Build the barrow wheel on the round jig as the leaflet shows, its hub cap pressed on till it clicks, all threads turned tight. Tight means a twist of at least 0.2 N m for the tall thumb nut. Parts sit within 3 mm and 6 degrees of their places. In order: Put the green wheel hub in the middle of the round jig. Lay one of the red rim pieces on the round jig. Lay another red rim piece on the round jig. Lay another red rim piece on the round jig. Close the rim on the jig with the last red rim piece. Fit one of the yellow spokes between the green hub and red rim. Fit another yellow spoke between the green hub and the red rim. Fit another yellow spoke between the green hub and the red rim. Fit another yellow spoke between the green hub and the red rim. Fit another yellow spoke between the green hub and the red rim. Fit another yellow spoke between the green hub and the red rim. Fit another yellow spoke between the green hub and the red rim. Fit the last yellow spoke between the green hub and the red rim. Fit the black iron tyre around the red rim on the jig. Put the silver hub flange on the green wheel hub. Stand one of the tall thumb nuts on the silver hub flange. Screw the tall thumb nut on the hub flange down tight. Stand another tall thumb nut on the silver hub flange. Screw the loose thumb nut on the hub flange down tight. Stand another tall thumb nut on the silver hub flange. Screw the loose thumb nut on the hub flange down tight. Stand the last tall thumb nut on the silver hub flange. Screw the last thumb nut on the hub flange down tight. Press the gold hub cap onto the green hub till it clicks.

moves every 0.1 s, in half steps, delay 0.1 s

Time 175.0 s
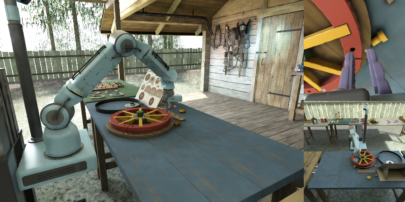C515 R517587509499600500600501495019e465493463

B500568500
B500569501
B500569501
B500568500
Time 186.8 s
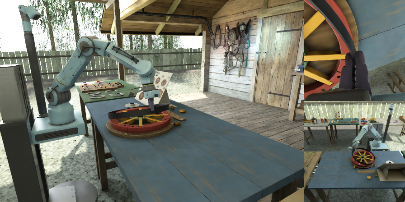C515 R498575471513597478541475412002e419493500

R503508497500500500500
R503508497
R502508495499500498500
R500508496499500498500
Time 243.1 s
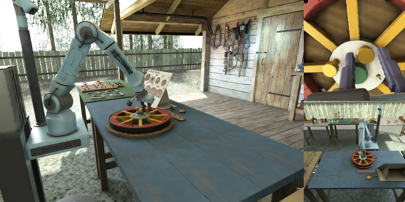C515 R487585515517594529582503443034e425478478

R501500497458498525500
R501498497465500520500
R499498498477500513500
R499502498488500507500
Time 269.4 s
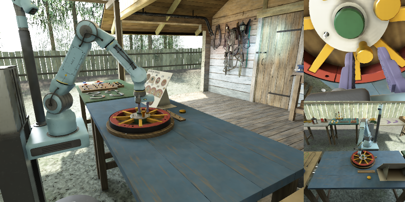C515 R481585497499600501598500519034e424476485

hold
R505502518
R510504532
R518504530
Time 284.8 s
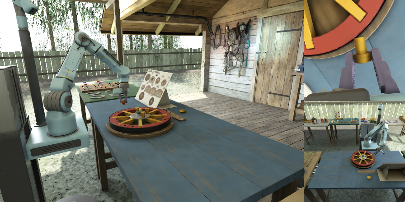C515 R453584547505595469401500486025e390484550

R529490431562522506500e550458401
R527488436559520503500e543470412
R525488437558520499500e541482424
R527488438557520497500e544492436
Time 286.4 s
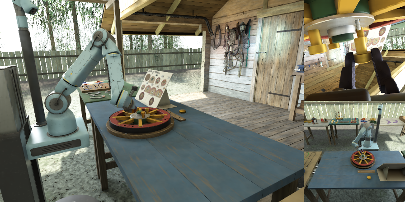C515 R473581503527552581405499533025e437486501

R500500500
R500504500
R497508499499500498500
R497510499
R497510499497500499500
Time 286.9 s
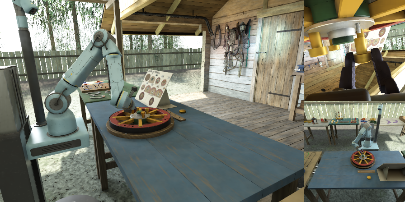C515 R473582503528552581405500532025e438487501

R497510499
R498510501
R500510500
R500510500
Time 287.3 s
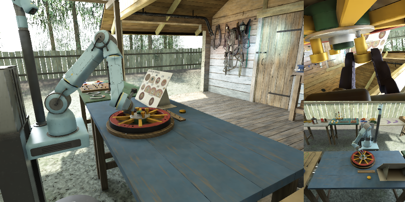C515 R472584503528553580405501532025e439488501

R500510500
R500510500
R500500500
hold
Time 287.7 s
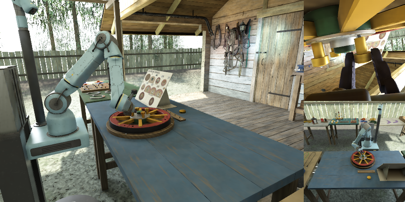C515 R473586503528552581405500533025e441490501

hold
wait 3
R500500500500500500510
R500500500500500500509
hold
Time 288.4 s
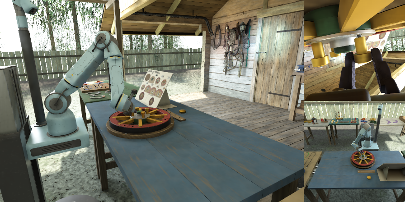C515 R473585503528552581405500533031e440489501

hold
hold
R502500499494500502500
R506502498485500506500
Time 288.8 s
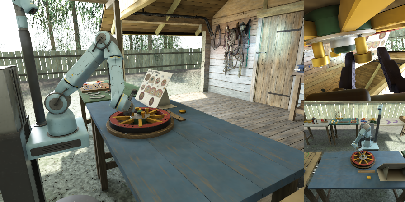C515 R473586502528554580405500533034e440489501

R506502498469500510500
R502502499456500515500
R498500501449502518500
R499502498445502519500
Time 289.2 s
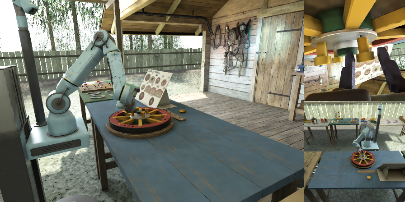C515 R473586502521577560405500532034e432486516

R499500498443500520500
R499500496444500522500e460524606
R499498496445502519500
R499498498447500518500
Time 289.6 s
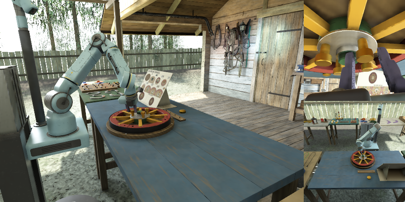C515 R473586501508597523406500533034e423490538

R499496498458490514500
R502496499471474507500
R502498506484444502500
R502500512494414500500
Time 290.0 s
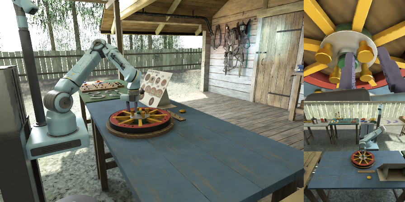C515 R473585502500600500401500510034e418494547

R501498513498400501500
R495498515500396500500e486458454
R492500514500400500500e487464456
R490500513500398500500e487466451
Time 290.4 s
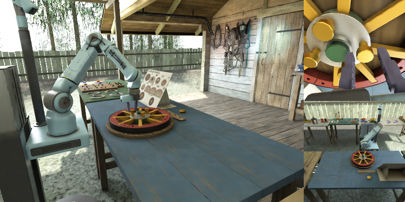C515 R473585504500600500416500446034e416487539

R488500509500396500500
R488500507498398501500
R488500502498412501500
R489502500500434500500
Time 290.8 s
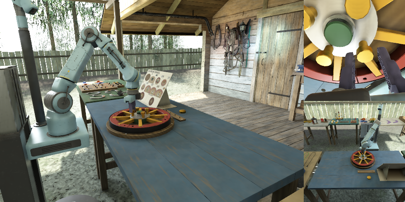C515 R470585506500600500478500402034e414479528

R493502498500462500500
hold
hold
hold
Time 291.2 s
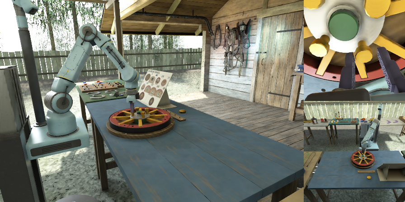C515 R469585506500600500502500400034e413477523

R515502494
R530502488
R526502479
R515502466500500500500
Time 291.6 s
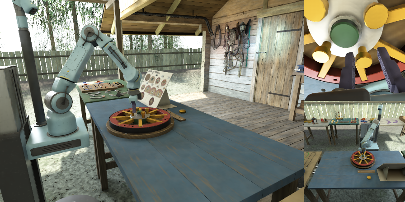C515 R473585505500600500502500400034e416479523

R499502460
R487502462
R478500476
R465500488
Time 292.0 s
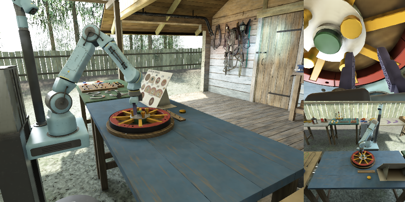C515 R472586497500600500501500400034e418478519

R461500500
R464500507
R473500519e480494510
R483500534
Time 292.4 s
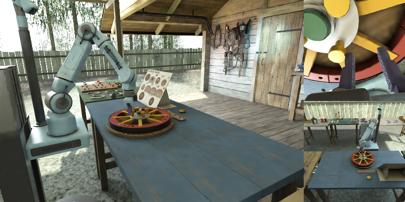C515 R465586498500600500501500400034e413475519

R498500539
R511500534
R524502523
R537500513
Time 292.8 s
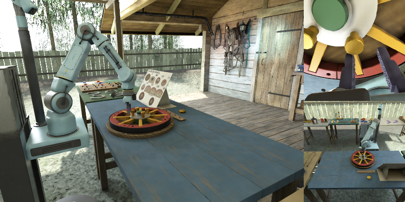C515 R465586504499600500502500400034e411476522

R540500499
R535500491
R526500479
R517500466
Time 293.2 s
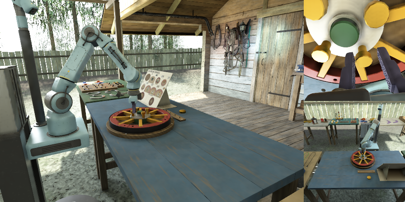C515 R473586505500600500502500400034e417479523

R501500459
R487500460
R475500475
R465500488
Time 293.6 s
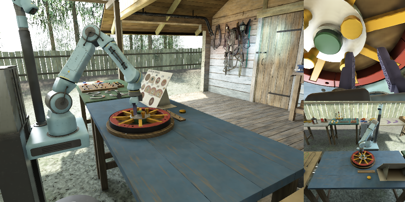C515 R473586497500600500501500400034e418479520

R460500501
R463500510
R474500521
R484500532
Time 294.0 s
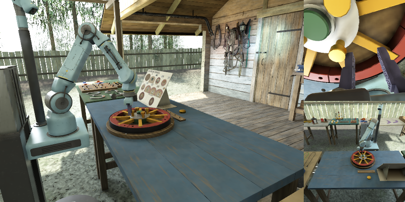C515 R465586498500600500501500400034e413475519

R498500539
R509500535
R525500525e508512521
R537500512
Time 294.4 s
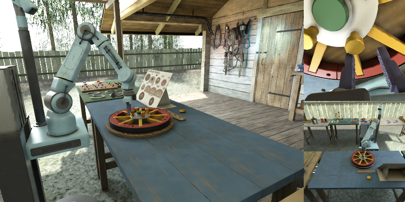C515 R465586504499600500502500400034e412476521

R540500499
R535500491
R526500479
R515500466
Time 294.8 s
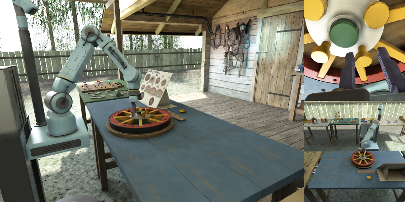C515 R473586505500600500502500400034e417479523

R501500459
R487500462
R475500475
R463500488
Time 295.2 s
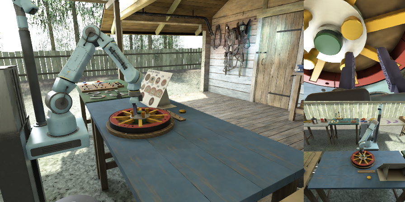C515 R473586497501600500501500400034e418478519

R459500499
R462500508
R471500520
R481500533
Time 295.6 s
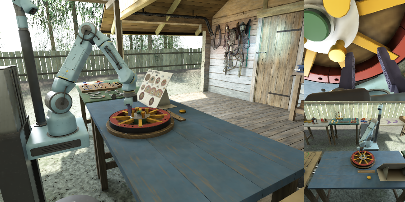C515 R465586498500600500501500400034e413476519

R494500541
R506500538
R522500530
R533500517e518514519
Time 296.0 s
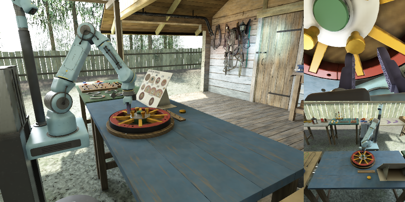C515 R465586505500600500502500400034e411476521

R524500506e513510512
Re506504504
hold
hold
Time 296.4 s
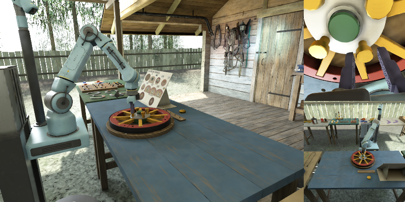C515 R469586506500600500501500400034e414478524

R500500500500500500466
hold
hold
hold
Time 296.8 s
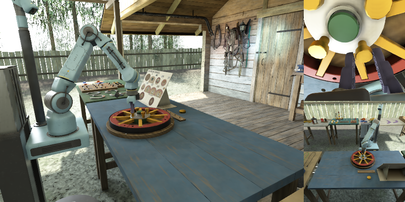C515 R469586506500600500501500400025e414478524

hold
hold
R500500504500504500500
R501500504500526500500
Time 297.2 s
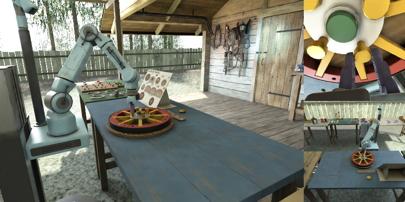C515 R469586506500600500500500400025e414478524

R505500502500552500500
R507500502500576500500
R500500500500498500500
R496500501
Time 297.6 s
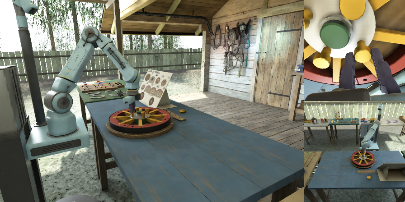C515 R470586506500600499476499403025e414479527

hold
hold
hold
R503500501500516500500
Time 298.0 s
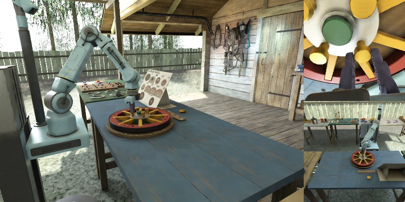C515 R470586506500600499483499401025e414479526

R504500500500536500500
R506502500502554499500e505516530
R507502497502564499500
R507502497500570500500
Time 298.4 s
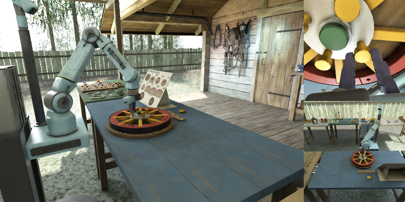C515 R471586505500600500450500414025e415481531

R507502495500570500500
R505502496502560499500
R503504497502550499500
R501504497500530500500
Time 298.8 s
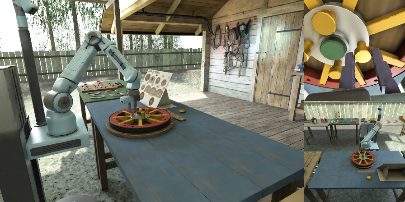C515 R472586504500600500418500443025e416485537

hold
R500502500
hold
R500502500500502500510
hold
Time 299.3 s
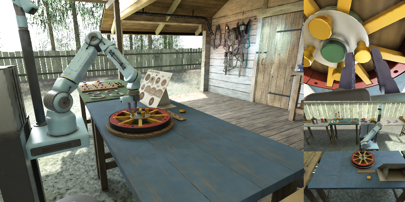C515 R472586504500600500415500447025e416486538

hold
hold
R500498500
R503484503
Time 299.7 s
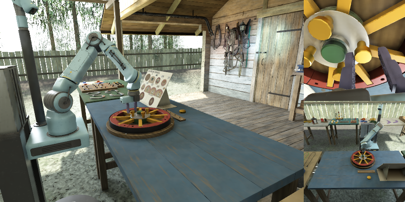C515 R472586504500600500415500447035e416486538

R508466505500498500527
R516446509500492500500
R526440518499480498500e478484493
R549460537497458497500
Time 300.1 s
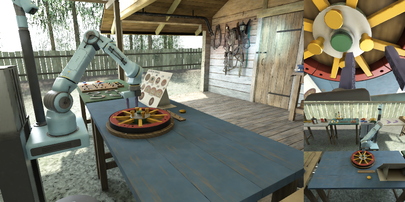C515 R475577506500600500418500443051e413483536

R572490553494440496500
R591508563495426493500
R593516567497422493500
R596520570497418493500
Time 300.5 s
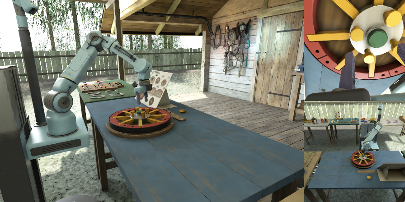C515 R491575518505600498453500412062e417485536

R596520570498420490500e556540500
R594518571500420489500e559544497
R595520574501418491500e565548490
R595520573503420490500e569554484
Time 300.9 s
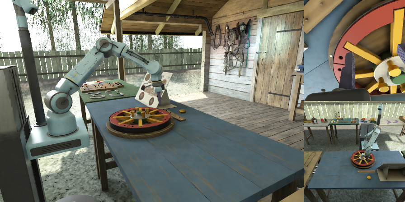C515 R514580536511599502520500402062e433497535

R594520571505420490500
R586520565505426492500
R577518560506434493500
R565526552505442496500
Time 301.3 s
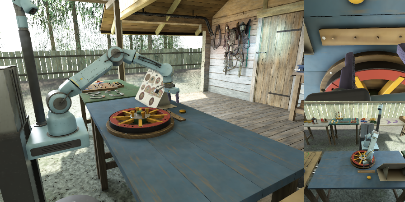C515 R531583549513598512565501424062e445507532

R551536538505456496500
R531538524503474497500
R513532510502490499500
R503520503
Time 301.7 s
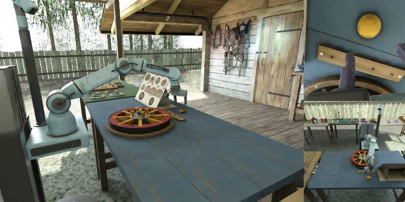C515 R540591557510598517584501446062e457524529

hold
R500502500
hold
hold
R503506503
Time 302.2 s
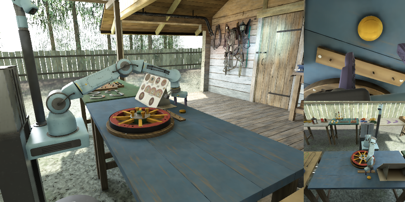C515 R540592556511598518584501445062e457525529

R507516508
R514528514
R520538518
R519544516
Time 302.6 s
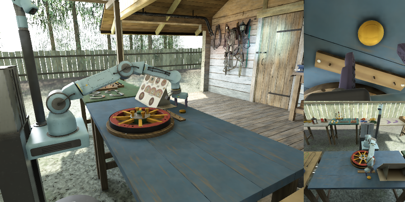C515 R542596559511598518584501445062e460533529

R514544509500502500500
R510534505
R507526502500500500460
R502516499500500500460
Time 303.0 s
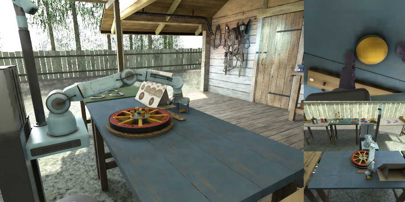C515 R545605561511598517583501445062e463542529

R500506500500500500460
R499500503500500500460
R500500500500500500460
R500500500500500500490
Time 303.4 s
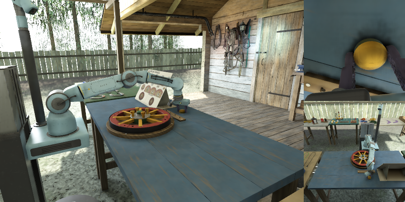C515 R545606561510598517583501445046e463542529

R500500500500500500490
R500490500500500500490
R499474498
R488454492500498500500
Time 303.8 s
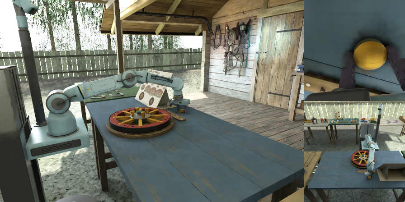C515 R545605561510598517583501445045e463541529

R470440479500496500500
R454444469500496500500
R444462460500494500500e455398500
R438474457500494500500e453406495
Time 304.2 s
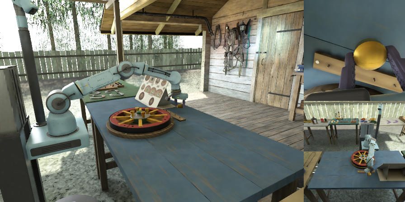C515 R540595557510598518584501446045e457525529

R432472451498494501500
R422470442498492501500
R413468437500490500500
R410468439500490500500
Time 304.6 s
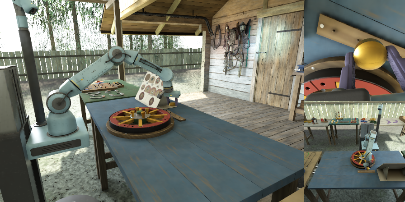C515 R522588544510598518588500452045e443499523

R409468437500492500500
R411468436499492503500
R407468433499490503500e435436459
R411468436500490500500e431442460
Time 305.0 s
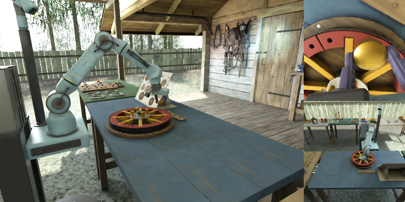C515 R504581531509598519590500457045e432486515

R409468437500490500500
R407468433501490502500
R419478441501492502500
R435494454498494501500
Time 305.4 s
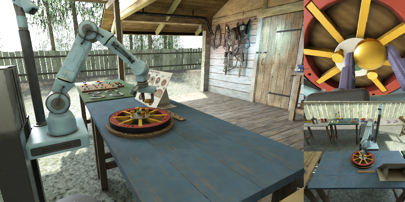C515 R484574517508598520593500464045e416473505

R458518469498496501500
R478542483
R496548495
R500534500
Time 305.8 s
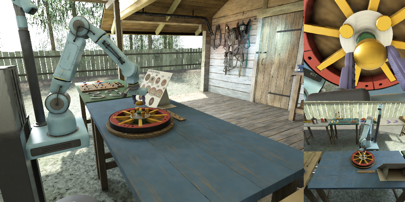C515 R474578510507598520594500467045e412471501

R499518498
hold
hold
hold
